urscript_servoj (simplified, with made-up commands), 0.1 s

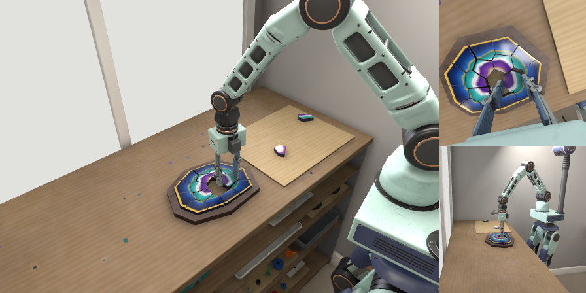R joints -17 40 -7 107 9 34 26, 496 88 49, -1 0 -100, -38 -92 0, 48. Torso joints 432. Base. Camera 41 708 754, 49 -63 -61, -79 -61 -1
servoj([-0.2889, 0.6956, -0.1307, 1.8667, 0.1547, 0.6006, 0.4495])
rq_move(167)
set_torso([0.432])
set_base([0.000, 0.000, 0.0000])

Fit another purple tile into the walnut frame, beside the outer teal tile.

servoj([-0.2854, 0.6899, -0.1314, 1.8691, 0.1536, 0.6038, 0.4461])
rq_move(178)
set_base([0.000, 0.000, 0.0001])
